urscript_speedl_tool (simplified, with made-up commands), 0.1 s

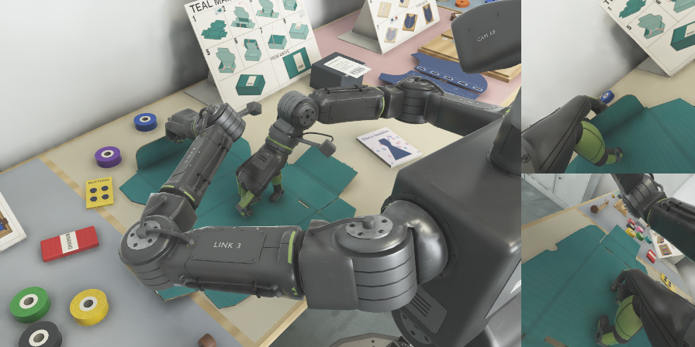R 11 669 674, 0 100 0, -75 0 -66, 30, tips 16 16 107, 16 78 108, 6 43 75, -10 40 67, -22 39 60. L -160 631 847, -22 94 26, 63 34 -70, 61, tips 15 -9 124, 23 -85 125, 6 -85 125, -10 -40 66, -21 -39 59. Base. Camera 669, 1 65 76, 100 -2 0

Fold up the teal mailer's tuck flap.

right: speedl(in_tool([0.000, 0.000, 0.000, 0.00, 0.00, 0.00]), a=5)
right: rq_move(174)
right: set_thumb([0.000, 0.000, 0.000])
right: set_index([0.000, 0.000, 0.000])
right: set_middle([0.000, 0.000, 0.000])
right: set_ring([0.000, 0.000, 0.000])
right: set_little([0.000, 0.000, 0.000])
left: speedl(in_tool([-0.002, 0.090, -0.018, -0.58, -0.02, -0.01]), a=5)
left: rq_move(131)
left: set_thumb([0.000, 0.000, 0.000])
left: set_index([0.001, 0.010, 0.004])
left: set_middle([0.000, 0.000, 0.000])
left: set_ring([0.000, 0.000, 0.000])
left: set_little([0.000, 0.000, 0.000])
set_base([0.000, 0.000, 0.00])
